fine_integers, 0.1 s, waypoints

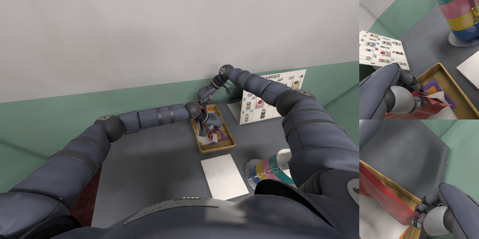R 601 -241 132, 0 -13 -99, -1 99 -13, 0, tips 14 39 125, 20 53 126, 4 50 126, -12 47 122, -27 49 110. L 415 -238 124, 0 -12 -99, 0 99 -12, 0, tips 14 -40 126, 22 -53 126, 3 -51 127, -13 -47 122, -28 -49 109. Base. Head -9 54. Camera 122 -11 684, 58 -9 -81, -15 -99 0
60061,-24109,13214,-118,31330,-1970,0,1431,3895,12490,1998,5275,12604,425,5042,12558,-1246,4686,12203,-2728,4919,10958,41532,-23768,12367,54,-31317,1937,0,1402,-3988,12569,2214,-5259,12624,306,-5071,12669,-1265,-4715,12194,-2792,-4930,10879,0,0,0,-1502,9495

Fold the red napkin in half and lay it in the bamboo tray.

60089,-24163,13166,-139,31281,-2049,0,1710,5943,11703,1961,4098,12164,471,4442,12305,-1246,4679,12203,-2720,4916,10958,41518,-23858,12303,50,-31307,2215,0,1658,-6288,11708,2016,-4012,12123,412,-4396,12337,-1264,-4737,12153,-2779,-4918,10873,0,0,-1,-1497,9475
